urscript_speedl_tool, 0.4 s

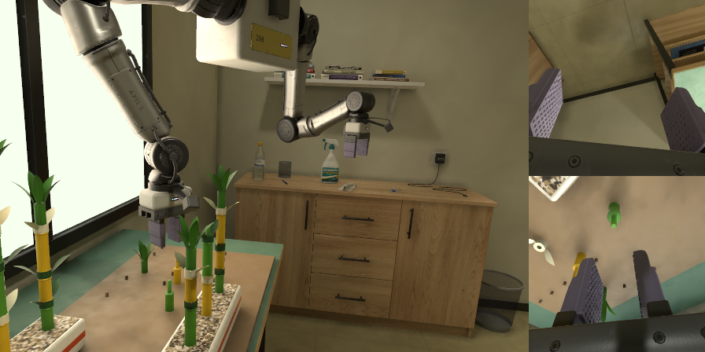R -191 268 713, 0 100 0, -62 0 -78, 32. L 322 132 1240, 0 100 0, -60 0 -80, 94. Base. Camera 441, 1 18 98, 100 -4 0

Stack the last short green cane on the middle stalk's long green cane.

speedl(in_tool([-0.005, -0.009, 0.141, 0.00, 0.00, 0.00]), a=5) # right
rq_move(169) # right
speedl(in_tool([0.000, 0.000, 0.000, 0.00, 0.00, 0.00]), a=5) # left
rq_move(0) # left
set_base([0.000, 0.000, 0.000])
